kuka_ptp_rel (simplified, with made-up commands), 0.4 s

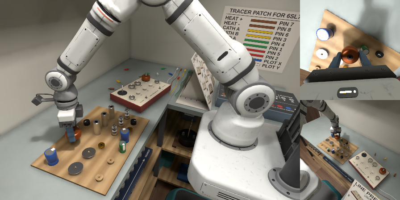R joints -19 44 97 0 39 -16, 598 186 71, 0 0 -100, 58 -81 0, 55. Torso joints 521. Base. Camera 174 556 537, 29 -80 -52, -93 -37 6

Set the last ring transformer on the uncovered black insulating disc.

PTP_REL {A1 7.75, A2 -5.93, A3 3.47, A4 -0.16, A5 2.53, A6 -7.40}
GRIP(45.0)
